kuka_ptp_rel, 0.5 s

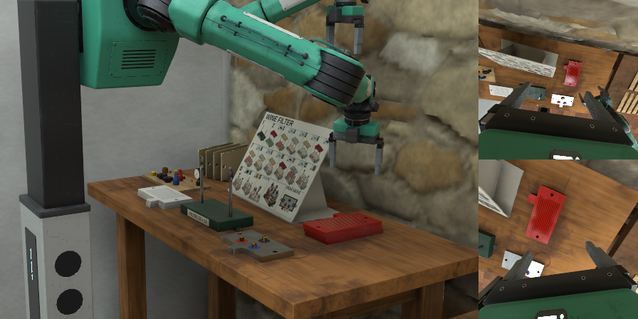R joints 55 50 -74 96 -112 75 12, 592 -285 1035, 7 9 -99, 54 -84 -4, 110. L joints 77 -13 -38 47 39 -116 42, 719 -71 1324, 0 0 -100, 0 -100 0, 110. Torso joints 898. Base. Camera -639 -1700 1457, 51 83 -21, 85 -53 0

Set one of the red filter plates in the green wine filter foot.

R: PTP_REL {A1 3.21, A2 -8.00, A3 -8.43, A4 -4.54, A5 -5.59, A6 -3.88, A7 26.85}
L: PTP_REL {A1 -0.03, A2 -0.03, A3 -0.02, A4 0.05, A5 -0.02, A6 -0.01, A7 0.05}
